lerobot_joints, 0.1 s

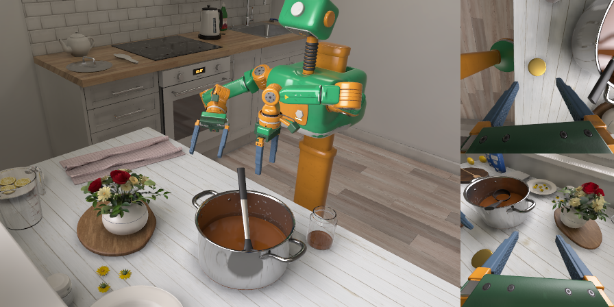R joints 50 47 -44 125 47 -67 -149, 466 -76 173, 70 44 -56, 53 -85 0, 80. L joints 117 26 -108 98 114 -81 -13, 360 80 152, 0 -1 -100, 98 19 0, 80. Torso joints 754. Camera 1197 712 742, -64 -60 -47, -70 72 3
{"right_j1.pos": 49.6, "right_j2.pos": 46.9, "right_j3.pos": -43.8, "right_j4.pos": 125.1, "right_j5.pos": 46.7, "right_j6.pos": -67.1, "right_j7.pos": -149.2, "right_grip.pos": 99, "left_j1.pos": 117.4, "left_j2.pos": 26.2, "left_j3.pos": -108.1, "left_j4.pos": 97.8, "left_j5.pos": 113.7, "left_j6.pos": -81.2, "left_j7.pos": -13.1, "left_grip.pos": 100, "t1.pos": 753.9}

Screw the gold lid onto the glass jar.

{"right_j1.pos": 50.2, "right_j2.pos": 46.8, "right_j3.pos": -43.4, "right_j4.pos": 125.0, "right_j5.pos": 47.5, "right_j6.pos": -67.8, "right_j7.pos": -149.4, "right_grip.pos": 99, "left_j1.pos": 117.9, "left_j2.pos": 26.1, "left_j3.pos": -107.9, "left_j4.pos": 97.7, "left_j5.pos": 114.2, "left_j6.pos": -81.6, "left_j7.pos": -13.1, "left_grip.pos": 100, "t1.pos": 729.7}
